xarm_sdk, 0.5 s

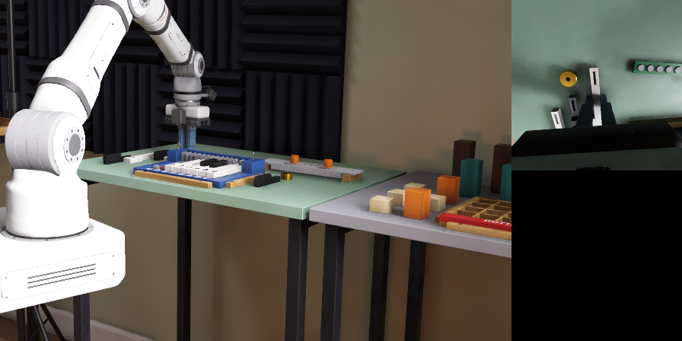R 604 315 797, -1 -1 -100, 25 -97 0, 11. Base. Camera -552 -1255 1119, 65 73 -18, 75 -66 3
arm.set_servo_cartesian([603.9, 314.6, 797.3, 179.8, 0.5, 14.3])
arm.set_gripper_position(88)
base.move(0.0, 0.0, 0.0)

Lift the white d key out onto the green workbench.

arm.set_servo_cartesian([603.8, 314.5, 794.7, 179.8, 0.5, 14.3])
arm.set_gripper_position(203)
